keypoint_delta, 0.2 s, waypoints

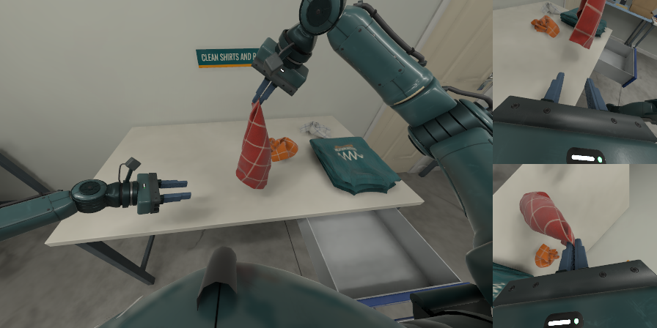R 32 169 432, -42 84 35, -84 -51 20, 3. L -188 398 313, 81 41 41, 46 -1 -89, 40. Base. Head -7 43. Camera 1382, 0 68 73, 100 0 0

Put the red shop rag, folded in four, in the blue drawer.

R501501505503502497494498492 L506499505501498496503498497 E500500
